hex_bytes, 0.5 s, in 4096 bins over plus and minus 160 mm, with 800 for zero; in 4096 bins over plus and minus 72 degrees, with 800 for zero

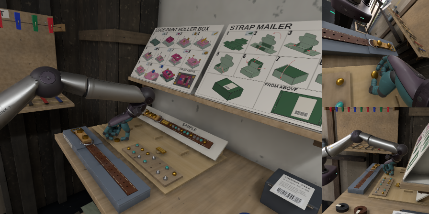R -158 394 720, 0 100 0, -100 0 -6, 16, tips 17 25 106, 17 69 108, 7 43 74, -10 40 66, -21 39 59. Base. Camera 402, 2 30 95, 100 -8 0

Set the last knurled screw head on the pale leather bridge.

80080180C800800800E9180C8418008127BC800800800800800800800800800800800800800
